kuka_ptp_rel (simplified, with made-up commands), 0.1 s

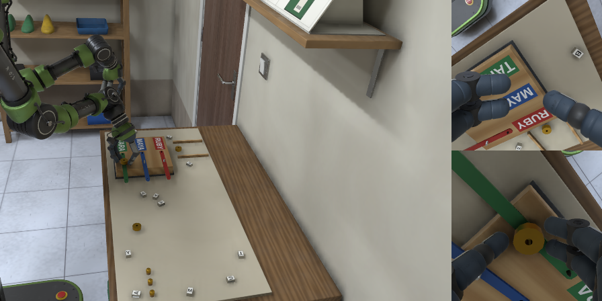R joints -53 18 67 -40 -86 -87, 430 127 79, -1 0 -100, -80 60 1, 32, tips 0 -25 146, 12 24 146, -12 24 146. L joints 18 -11 124 -21 -78 -147, 413 364 217, 3 -1 -100, 62 79 0, 26, tips 0 22 129, 12 -21 131, -12 -21 131. Torso joints 837. Base. Camera 344 -1264 957, 28 82 -51, 96 -27 10

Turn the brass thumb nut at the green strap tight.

R: PTP_REL {A1 0.80, A2 -1.85, A3 2.44, A4 3.28, A5 6.88, A6 -11.40}
L: GRIP(26.4)
